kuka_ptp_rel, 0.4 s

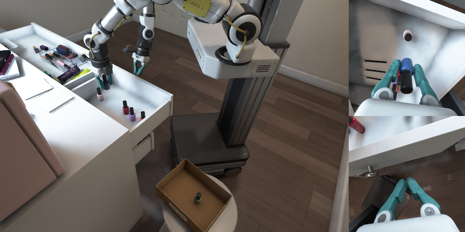R joints 13 51 19 125 -17 -12 -31, 411 -83 682, 30 30 -91, 71 -71 0, 0. L joints -7 60 12 76 -14 45 -23, 543 57 727, 0 0 -100, -71 -71 0, 26. Torso joints 561. Camera 376 801 1252, -13 -70 -71, -99 14 4

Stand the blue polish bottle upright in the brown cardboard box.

R: PTP_REL {A1 -0.04, A2 -0.02, A3 -0.02, A4 0.04, A5 0.03, A6 -0.05, A7 0.00}
L: PTP_REL {A1 0.63, A2 -1.30, A3 -0.02, A4 2.25, A5 -0.01, A6 -0.95, A7 -0.24}
L: GRIP(0.0)
